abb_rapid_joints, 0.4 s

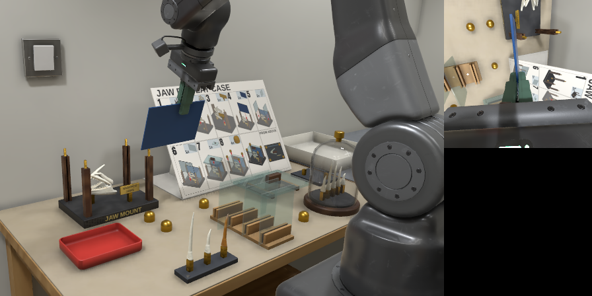R joints -5 29 90 -5 40 -82, 601 -33 251, 36 -3 -93, 93 0 36, 2. Torso joints 494. Base. Camera -178 545 436, 72 -64 -27, -66 -75 4
MoveAbsJ [-4.8,28.8,90.4,-5.0,40.0,-81.8], vmax, fine, tool0;
g_MoveTo 2.0;
Set_torso [493.8];
Set_base [0.0,0.0,0.0];

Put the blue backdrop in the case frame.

MoveAbsJ [-10.8,34.9,75.4,-3.7,49.6,-77.1], vmax, fine, tool0;
g_MoveTo 0.0;
